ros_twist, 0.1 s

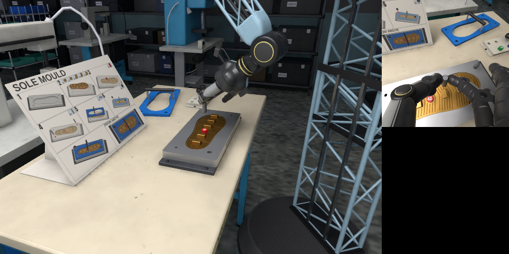R 489 -35 144, 44 -60 -67, -81 -58 0, 8, tips 0 -17 175, 30 95 176, 0 14 177, -30 94 177. Camera 773 834 454, -23 -88 -42, -97 26 0

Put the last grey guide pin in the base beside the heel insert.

twist: {linear: {x: 0.045, y: 0.248, z: -0.022}, angular: {x: 0.00, y: 0.00, z: 0.00}}
gripper: {position: 0.000}
thumb: {thumb_x: 0.000, thumb_y: 0.000, thumb_z: 0.000}
index: {index_x: 0.000, index_y: 0.000, index_z: 0.000}
middle: {middle_x: 0.000, middle_y: 0.000, middle_z: 0.000}
ring: {ring_x: 0.000, ring_y: 0.000, ring_z: 0.000}
